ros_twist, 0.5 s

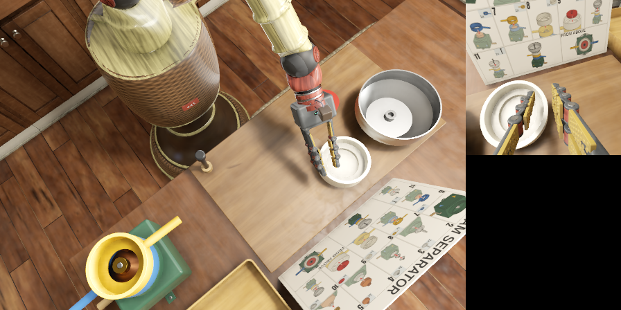R 620 182 104, 70 -14 -70, -19 -98 0, 30. Camera 764 -96 939, -34 10 -94, 54 83 -11

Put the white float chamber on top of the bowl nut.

twist: {linear: {x: -0.004, y: -0.003, z: -0.073}, angular: {x: 0.00, y: 0.00, z: 0.00}}
gripper: {position: 0.030}
